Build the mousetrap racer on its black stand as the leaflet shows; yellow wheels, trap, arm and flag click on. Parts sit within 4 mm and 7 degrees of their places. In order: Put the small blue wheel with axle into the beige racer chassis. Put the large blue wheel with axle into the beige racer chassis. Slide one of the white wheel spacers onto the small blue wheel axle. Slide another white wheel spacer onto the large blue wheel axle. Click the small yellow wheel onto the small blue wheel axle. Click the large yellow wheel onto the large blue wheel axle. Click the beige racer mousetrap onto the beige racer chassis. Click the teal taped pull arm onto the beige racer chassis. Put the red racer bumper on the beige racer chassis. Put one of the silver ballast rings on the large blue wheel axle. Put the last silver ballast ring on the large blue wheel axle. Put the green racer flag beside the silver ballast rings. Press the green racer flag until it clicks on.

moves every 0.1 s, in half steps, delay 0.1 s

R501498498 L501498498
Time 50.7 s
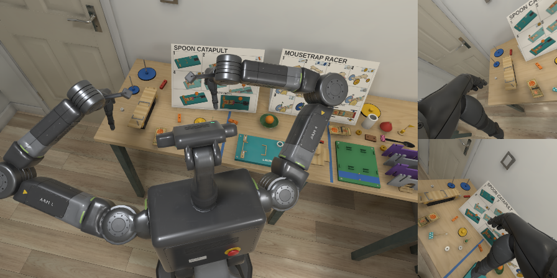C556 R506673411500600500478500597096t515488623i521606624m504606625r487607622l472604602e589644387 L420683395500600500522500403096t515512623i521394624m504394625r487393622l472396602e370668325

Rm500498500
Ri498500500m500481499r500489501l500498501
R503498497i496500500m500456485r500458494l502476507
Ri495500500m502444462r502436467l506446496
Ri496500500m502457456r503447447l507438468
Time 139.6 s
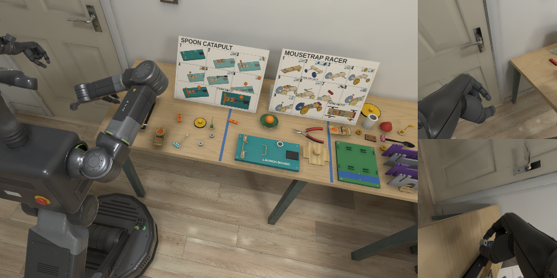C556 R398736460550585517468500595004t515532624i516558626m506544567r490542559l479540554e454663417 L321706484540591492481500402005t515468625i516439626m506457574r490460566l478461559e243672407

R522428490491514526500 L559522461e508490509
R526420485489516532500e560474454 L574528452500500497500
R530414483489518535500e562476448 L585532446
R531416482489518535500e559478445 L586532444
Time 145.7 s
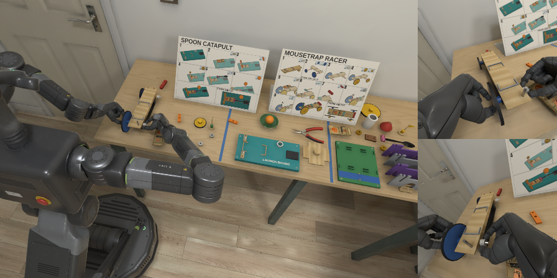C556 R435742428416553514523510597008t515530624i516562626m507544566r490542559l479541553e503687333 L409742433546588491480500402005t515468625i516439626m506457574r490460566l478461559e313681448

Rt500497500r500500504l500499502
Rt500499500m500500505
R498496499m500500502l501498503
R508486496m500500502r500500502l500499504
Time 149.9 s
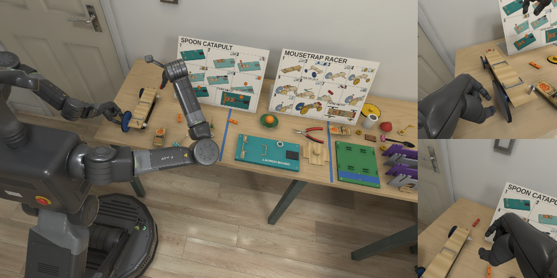C556 R457705458460591508519500598015t515526624i515569625m507543574r490540566l479539559e499701367 L405742434546588491480500402005t515468625i516439626m506457574r490460566l478461559e309681448

R526522485495500478500 L459482523e449476496
R539534478493500468500i500503500 L434470538500500503500
R546540476493500462500 L418462548
R552544473492500460500 L408456556e382462466
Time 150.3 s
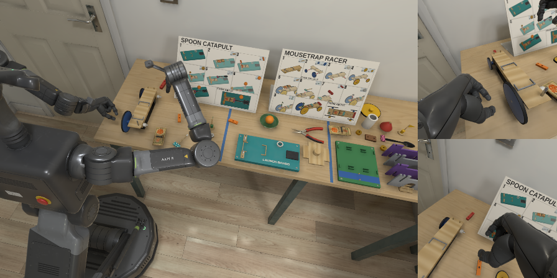C556 R464711455474596505519500598021t515522624i515572625m507544574r490540566l479539559e500700365 L396738439545589491480500402005t515468625i516439626m506457574r490460566l478461559e300677447

R552546473492500460500 L407456558502500501500e381464458
R553546474492500460500 L405456556e385464447
R553550474491500461500 L405458556500500503500
R553546474492502460500 L406454559500500503500
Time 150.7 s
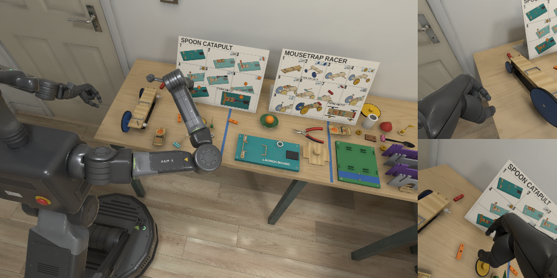C556 R476721450502600500519500598021t515522624i515572625m507544574r490540566l479539559e501699359 L377730450544589491480500402005t515468625i516439626m506457574r490460566l478461559e277671438

R550548474491502461500 L406458559500500503500
R552548473491500458500 L404456558500500503500
R550546474491500461500 L404456558500500503500e432494435
R543540476493500465500 L404456558e441494437
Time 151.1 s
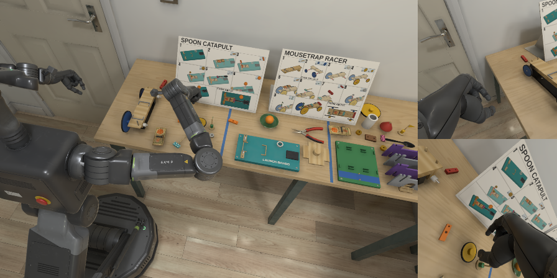C556 R487731445529596494520500598021t515522624i515572625m507544574r490540566l479539559e502698354 L359721462543590491480500402005t515468625i516439626m506457574r490460566l478461559e258668425

R534532481493500474500 L404456558500500503500e448506443
R519518490497500485500 L405456556502500504500e457510451
L407458558e468510460
L410458557
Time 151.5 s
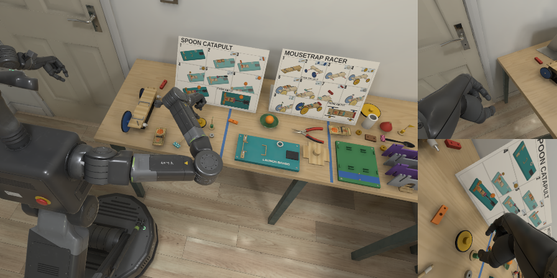C556 R494736442543590491520500598021t515522624i515572625m507544574r490540566l479539559e502699351 L340713474541591492481500402005t515468625i516439626m506457574r490460566l478461559e247669413

L414462553500500503500
L431466541
L450476528
L474488515
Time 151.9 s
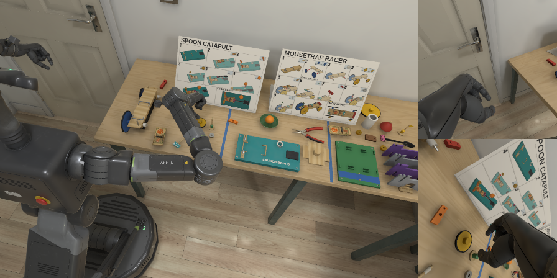C556 R494736442543590491520500598021t515522624i515572625m507544574r490540566l479539559e502699351 L324706483541591492481500402005t515468625i516439626m506457574r490460566l478461559e243670408

L491494505
L498498499
hold
hold
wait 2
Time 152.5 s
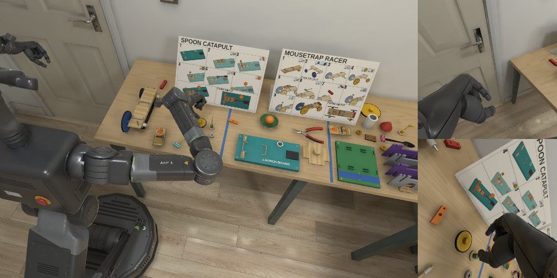C556 R494736442543590491520500598021t515522624i515572625m507544574r490540566l479539559e502699351 L322705485540591492481500402005t515468625i516439626m506457574r490460566l478461559e243671408

R501498498 L501498498
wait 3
R501520498
R501542498
R500562500
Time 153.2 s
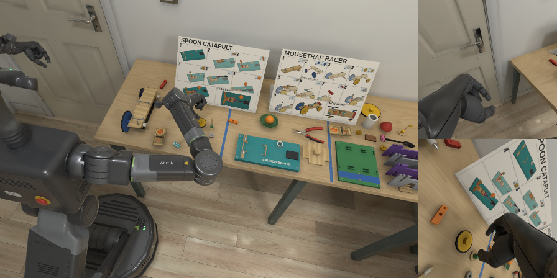C556 R494739442543590491520500598021t515522624i515572625m507544574r490540566l479539559e502699351 L322705484540591492481500402005t515468625i516439626m506457574r490460566l478461559e243671408

R499564502
R500556500
R500538497
R498518499
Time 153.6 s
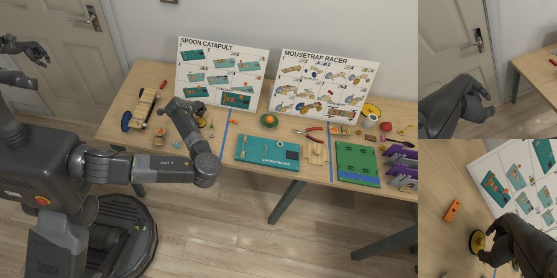C556 R495750442543590491520500598021t515522624i515572625m507544574r490540566l479539559e502702351 L322705485540591492481500402005t515468625i516439626m506457574r490460566l478461559e243671408

R498504499
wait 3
Rt500503500i500497500
Rt500505500i500495500
Rt500505500
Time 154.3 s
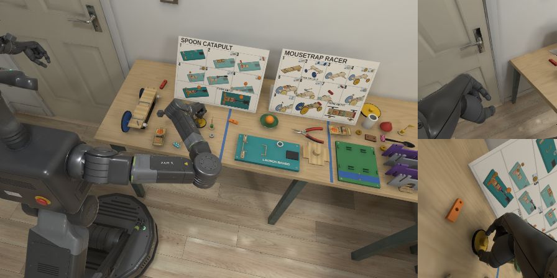C556 R494752442543590491520500598021t515522624i515572625m507544574r490540566l479539559e502703350 L322705485540591492481500402005t515468625i516439626m506457574r490460566l478461559e243671408

Rt500504500i500495500
Rt500504500i500495500
Ri500495500
Rt500504500i500495500
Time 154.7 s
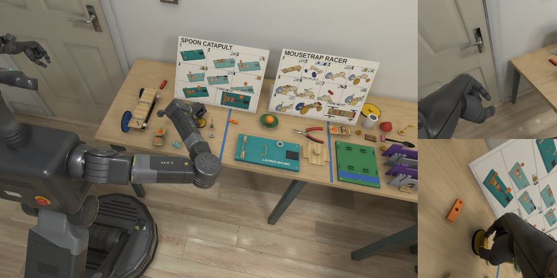C556 R494752442543590491520500598012t515528624i515566625m507543574r490540566l479539559e502703350 L322705485540591492481500402005t515468625i516439626m506457574r490460566l478461559e243671408

Rt500504500i501495500
Rt500504500i500497500
Rt500505499i501494498
Rt501511497i502488496m500500497r500500497l500500498
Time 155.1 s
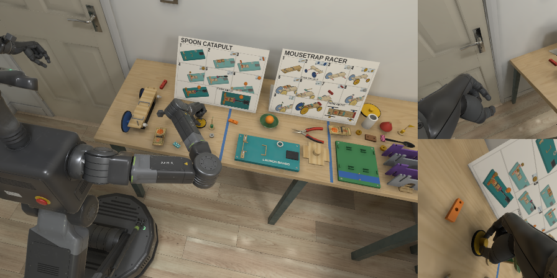C556 R494752442543590491520500598008t515530625i516562626m507544574r490540566l479539559e502703350 L322705485540591492481500402005t515468625i516439626m506457574r490460566l478461559e243671408

Rt502516494i503483493l501500497
R498496499i503484494m500500497r500500497
R498480499t502517494i503483494m500500497r500500497l501501497
R498460499i502484495m500500497r500500497
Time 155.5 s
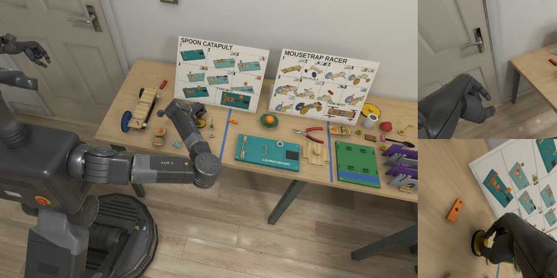C556 R494752442543590491520500598006t515531624i516560625m507544571r490540563l479539557e502703350 L322705485540591492481500402005t515468625i516439626m506457574r490460566l478461559e243671408

R501436498m500500497l500500498
R500424497m500500497r500500497l500500498
R500430500
R498446499m500500497r500501497l500501498
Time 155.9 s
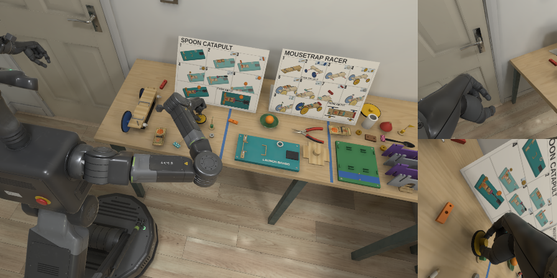C556 R494741442543590491520500598006t515531624i516560625m507544568r490540560l479540554e502700351 L322705485540591492481500402005t515468625i516439626m506457574r490460566l478461559e243671408

R498472499
Rm500500497l500501498
Rm500501498r499501499
hold
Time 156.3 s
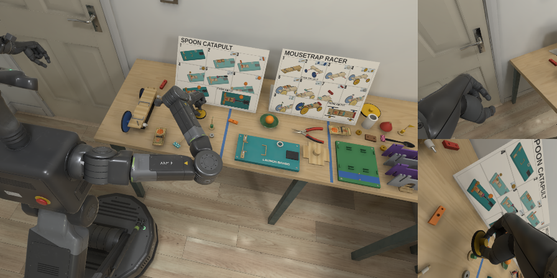C556 R494735442543590491520500598006t515531624i516560625m507544564r490541557l478541552e502699351 L322705485540591492481500402005t515468625i516439626m506457574r490460566l478461559e243671408

hold
R492500506502498510500r500501499l500501500 L518508497499500502500
R483502514509496521500 L542518496497500500500
R476506519511494530500 L572532495494502500500e532480540
R474508522513494534500 L590538495494500500500
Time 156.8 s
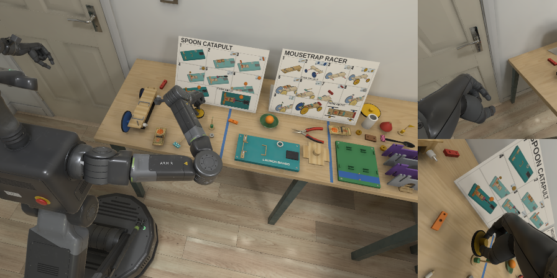C556 R492735444535594495518498598007t515531624i516560625m507545563r490542556l478542551e502699351 L327708484540591491481498402005t515468625i516439626m506457574r490460566l478461559e245670410

R472508524513494537500e502490488 L603542493494500500500
R472508524515494538500 L607546494493500499500
R472508524516494537500 L605546494494500498500
R469510524515494538500 L607548494494498498500
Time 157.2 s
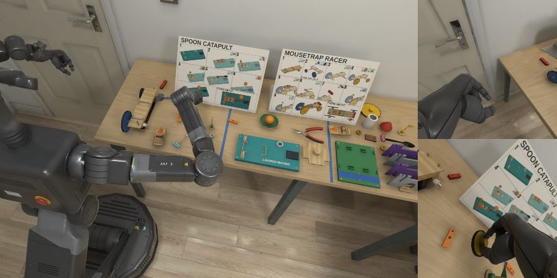C556 R485738449510599504515494599007t515531624i516560625m507545563r490542556l478542551e503698349 L347717484540591486480493402005t515468625i516439626m506457574r490460566l478461559e255666421

R469508524513494537500 L605546494494498498500e580496560
R472508524513494537500 L605544494493500499500e589496559
R469510524513496537500 L602544494493500499500e592502552
R469510524512496539500 L603544493493500499500
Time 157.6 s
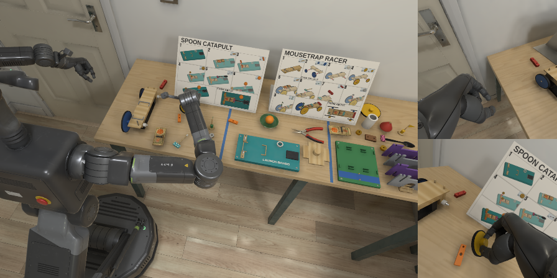C556 R479740455484598513513490599007t515531624i516560625m507545563r490542556l478542551e503699348 L369727483540590481480489403005t515468625i516439626m506457574r490460566l478461559e271665434

R469510524512498539500 L603544493494500498500
R469512524512498539500 L605548494494500498500
R469510524510498537500 L603546495494498498500e602524531
R468512525510498537500t504517495r500501499 L603546495496498499500
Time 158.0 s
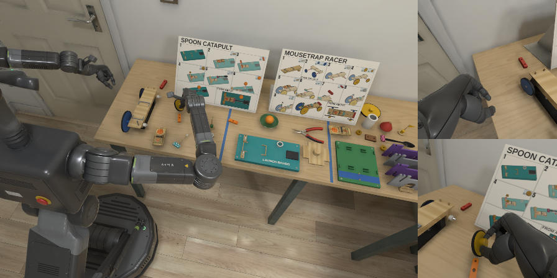C556 R472742460459589519515486598007t515531624i516560625m507545563r490542556l478542551e502703349 L390736482541588477480484403005t515468625i516439626m506457574r490460566l478461559e290669443

R468510525509498539500 L602544494496500499500
R467514524508498540500 L597542493494500498500
R468512525507500538500 L575532495
R465514526507500538500 L551522496496498499500e557522501
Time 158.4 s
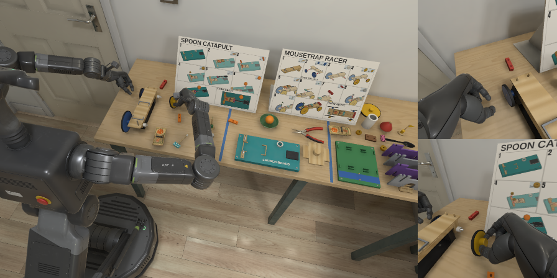C556 R465745465436574523517485597007t517531624i515560625m507545563r490543556l478542551e499710352 L410745481542587473480480404005t515468625i516439626m506457574r490460566l478461559e310675447

R465512526509500539500 L525510498e533506499
R465514526509500539500t501517495
R471512522507500535500
R475510518505500528500
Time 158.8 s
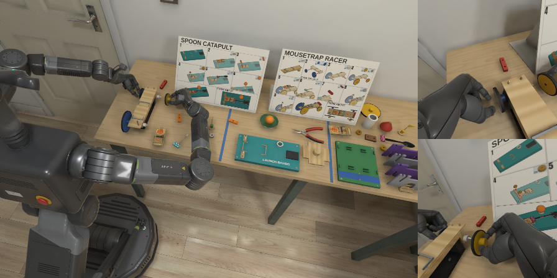C556 R458747471419553526521485597006t517531624i515560625m507545563r490543556l478542551e494722357 L416748481542586472481479404005t515468625i516439626m506457574r490460566l478461559e317678448

R484504510503500515500
R492500501500500506500
R498496499
hold
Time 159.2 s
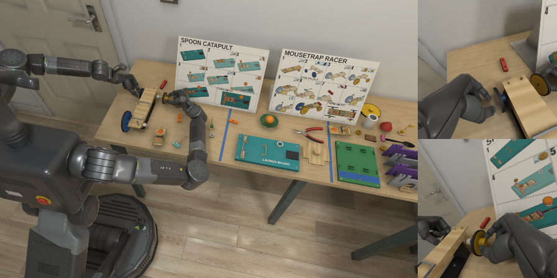C556 R455748473414544527523486596006t516531624i515560626m507545563r490543556l478542551e490728359 L416748481542586472481479404005t515468625i516439626m506457574r490460566l478461559e317678448

hold
hold
hold
R496494499 L496496499
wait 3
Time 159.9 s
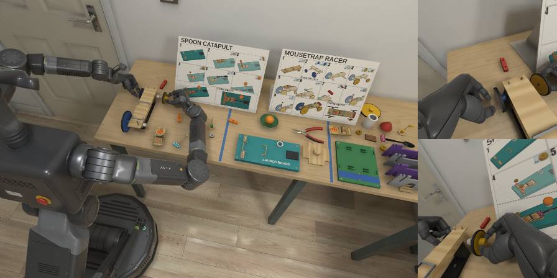C556 R455748473414544527523486596006t516531624i515560626m507545563r490543556l478542551e490728359 L415747481542586473481479404005t515468625i516439626m506457574r490460566l478461559e317678448

R490496502500496500500 L504498498
R482496506500492500500 L510496498
R479496506t500517495i503483494 L514496496
R483498501e498498509 L511496496
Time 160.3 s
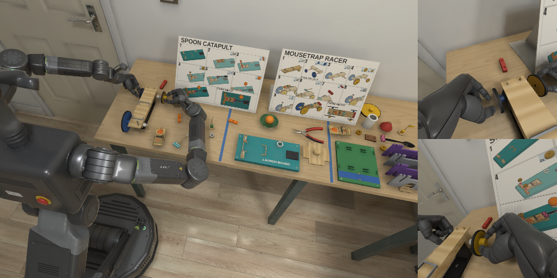C556 R453748474414544524520486597006t516531624i515560626m507545563r490543556l478542551e489729360 L417747481542586472481479404005t515468625i516439626m506457574r490460566l478461559e318678448

R486496501e502496504
R489496501e499498504
Re499502504
hold
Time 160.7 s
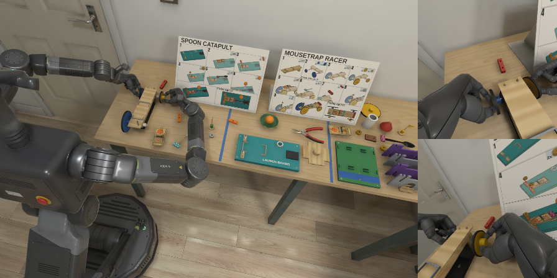C556 R451748474414544524519486597006t514531624i516560626m507545563r490543556l478542551e489728361 L418747480542586472481479404005t515468625i516439626m506457574r490460566l478461559e320678447

R497498497 L498498499
hold
Rt504517495
hold
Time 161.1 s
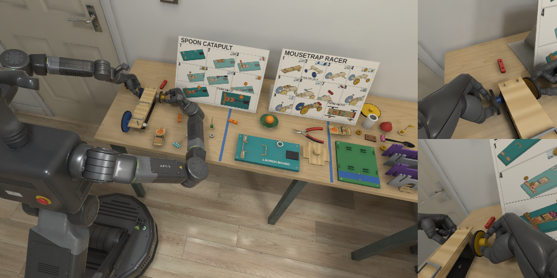C556 R451748474414544524519486597006t514531624i516560626m507545563r490543556l478542551e489728361 L418747481542586472481479404005t515468625i516439626m506457574r490460566l478461559e320678447

hold
R492498501
R486498501
R484498500 L503498497
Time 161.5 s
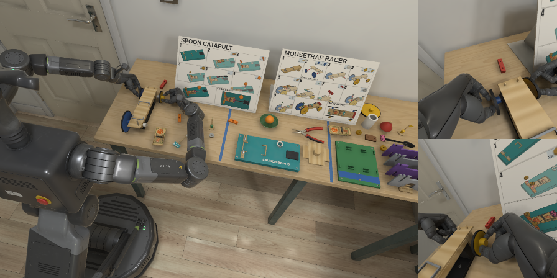C556 R450748474414544524520486597006t515531624i516560626m507545563r490543556l478542551e489728361 L418747481542586472481479404005t515468625i516439626m506457574r490460566l478461559e320678447

R486498498502502501500 L507496495
R486498498 L509496495
R483498499500502500500 L512496492501502498500
R480498499500502500500 L516496490t501500500
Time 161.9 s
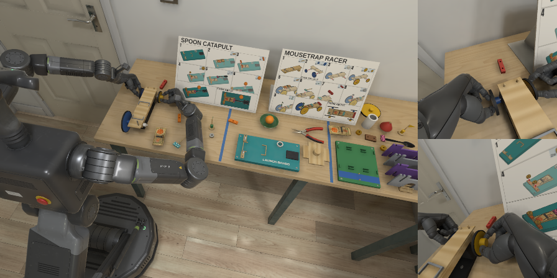C556 R449748474414544525521486597006t515531624i516560625m507545563r490543556l478542551e489729361 L419747481542587473482479404005t514468625i515439626m506457574r490460566l478461559e320678447

R474498499 L519496487
R472500500500500503500 L523496485
R469502500500500503500t502517495 L527496483
R467504501 Lt503501500
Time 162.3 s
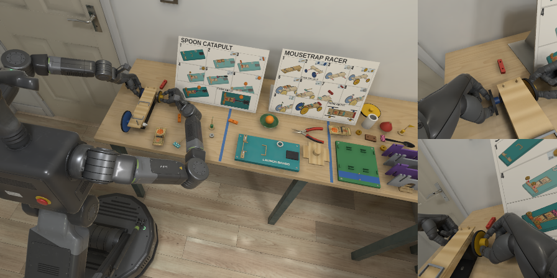C556 R449747474414544527524486596006t514531624i516560625m507545563r490543556l478542551e490728360 L419747481541588474482480404005t513467624i515438626m506457575r490460566l478461559e321678447

Lt504501500
hold
Lt505500500
hold
R466504500 L525496482t506500500i500501499
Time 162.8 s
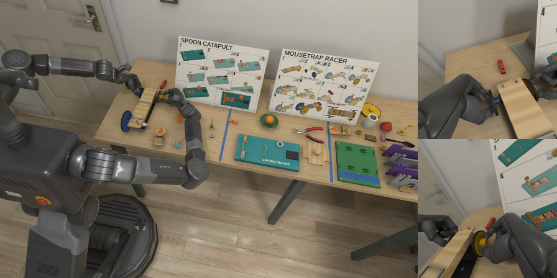C556 R449747474415544528524486596006t513531624i516560625m507545563r490543556l478542551e490728360 L419747481540588474483480404005t513468624i515438626m506457575r490460566l478461559e322678447

R463504500500494500500 L530496480
R459506502 L532496480
R455506501499492502500 L534494479t505500500
L535494477t504495499i501504499m500500499
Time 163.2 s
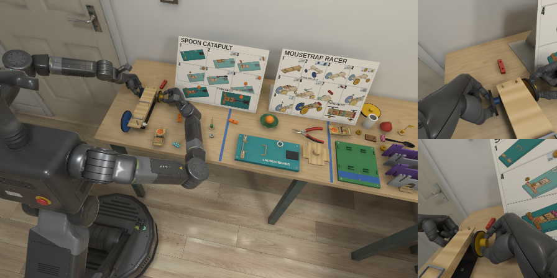C556 R449747475415545528524485596006t512531624i516560625m507545563r490543556l478542551e490728360 L419747481540588474483480404006t513468624i515439625m506456575r490460566l478461559e323678447

R453508500 Lt503491498i501508498m500500497r500500497l501500497
Lt504489497i502510497
Lm500500497
Lm500500497r500500497l501500498
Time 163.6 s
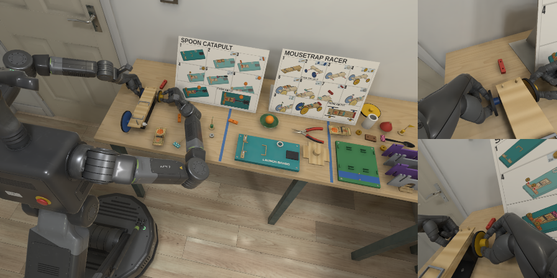C556 R449746475415544528524486596006t511531624i516559625m507545563r490543556l478542551e490727360 L420748481540588475484480403000t513462623i515439625m506456572r490460564l479461557e323678447

Lm500500497l501500498
R456510500 L531490476t502499500l500500498
R466510497 L521492478t502503501i501505499m500501500r499500500l500499500
R477510493 L511492481t501510503i500499501m500500502r500500502l500500503
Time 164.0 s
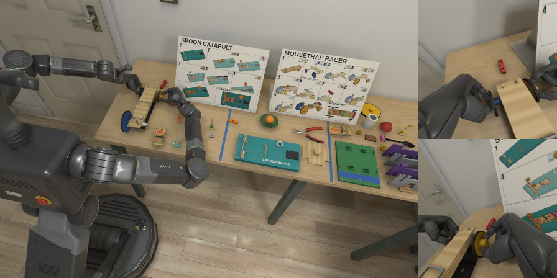C556 R449746475415545528524486596007t511530624i516559625m507545563r490543556l478542551e490727360 L420748481540588475484480403000t514458621i516439624m506456569r491460561l479461555e323678447

R488508493 L500492484t501514503i500496501l500500503
R496504492t503512496i502489496 L493492489t501513503i500495501m500500502r500500502l500500503e489496501
R498502493500496500500t500503499i501496499 Lt502511502i500496500m500500502r500500502l500500502
Rt498498500i500499500 L495496496m500500502
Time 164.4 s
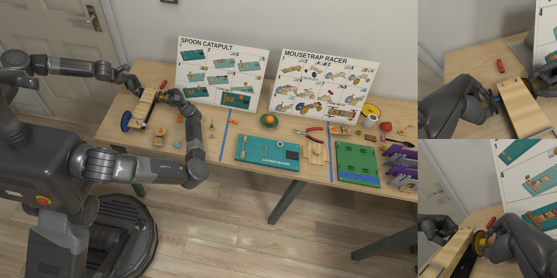C556 R449747474414544526522486597006t514531624i516561625m507545563r490543556l478542551e489729360 L419747480542587473481479404008t514469624i515436625m506456571r490460563l479461558e320678447

Rt498497500i500499499 Lt501505501i499499500m500500502r500500502
Rt498497500i500500499 Li500501500r500500502
Rt499497500i500500499 Li500501500l500500501
Rt501494500i500505499m500500502r500499502l500499501 Lt501500500
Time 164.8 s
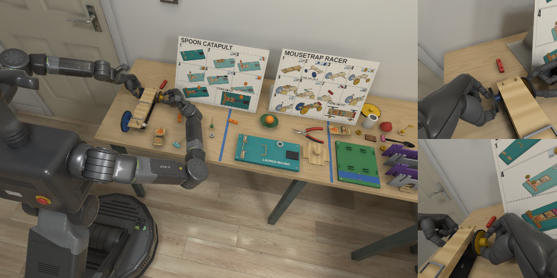C556 R449748474414544525521486597010t512529624i515563625m507545563r490543556l478542551e489729360 L418747480542586473480479404015t515475625i515434625m507456574r490460565l479461559e320678447

Ri500507500r500499504l501498503 Lt501499500
Rt503496500i500507500m500499507r500497504l501498506 Lt501498500
Ri500504500m499500506r500499506l500499504 Lt500497499
R501494498i500501500m499500506r500499503 L496498499
